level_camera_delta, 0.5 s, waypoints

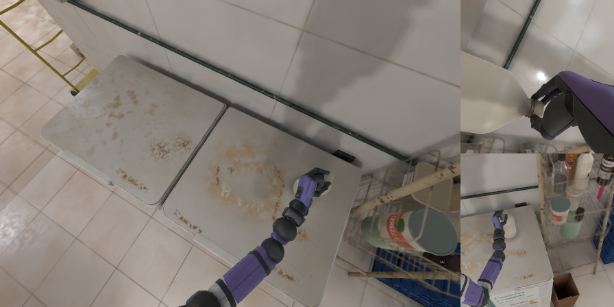R 344 658 157, 95 9 28, -25 -30 92, 23, tips 9 33 120, 24 71 124, 2 70 124, -8 28 64, -17 31 57. Base. Camera 1811, 0 93 36, 100 0 0

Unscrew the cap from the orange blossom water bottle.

R494523495499469505485t510530485i496472493m503476490r500500499l500500500 B500500500
